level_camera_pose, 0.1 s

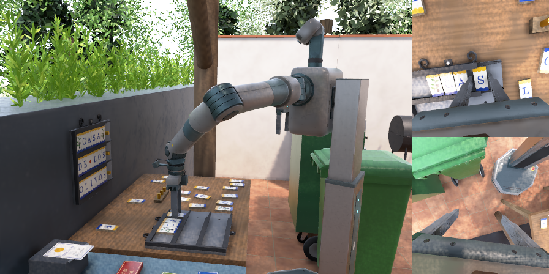R 483 331 2051, 0 100 0, -56 0 -83, 128. L -111 541 1255, 0 100 0, 14 0 99, 47. Base. Camera 1367, 0 18 98, 100 -1 0
R621583763500600500444500417128 L472635564500600500514500599047 B500500500

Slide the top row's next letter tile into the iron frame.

L472636563500600500514500599052
